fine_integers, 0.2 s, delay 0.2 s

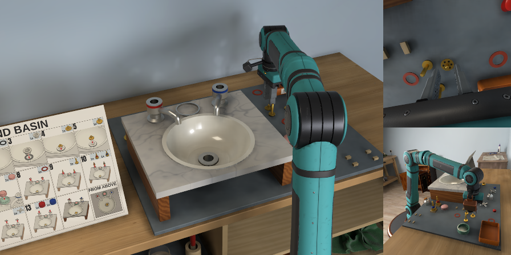R 784 -175 54, 0 0 -100, 99 11 0, 28. Camera -496 402 924, 79 -18 -58, -25 -97 -3
78360,-17543,5418,-20926,-23414,40,2784

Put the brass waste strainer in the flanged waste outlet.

78401,-17594,3809,-20956,-23449,-61,2784
